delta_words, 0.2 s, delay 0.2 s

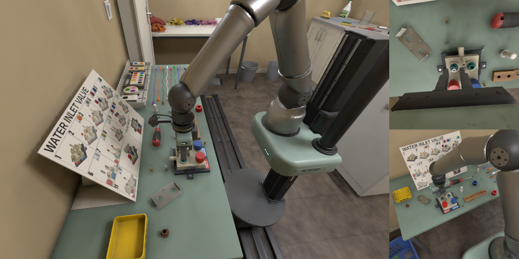R -27 480 410, 0 100 0, -12 0 99, 26. Base. Camera 1379, 2 67 74, 100 -3 0

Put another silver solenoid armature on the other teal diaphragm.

R left 43 up 34 near 16
